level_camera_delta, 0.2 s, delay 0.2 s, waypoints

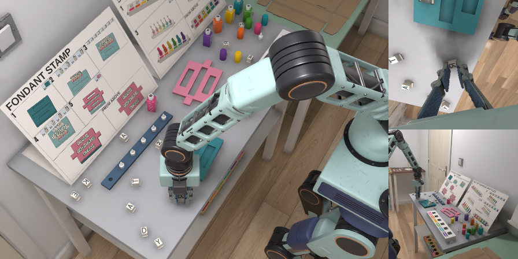R -35 1126 511, 0 100 0, 100 0 1, 18. Base. Camera 1156, 0 84 54, 100 0 0

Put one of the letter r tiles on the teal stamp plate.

R500493500501502500494 B499500500
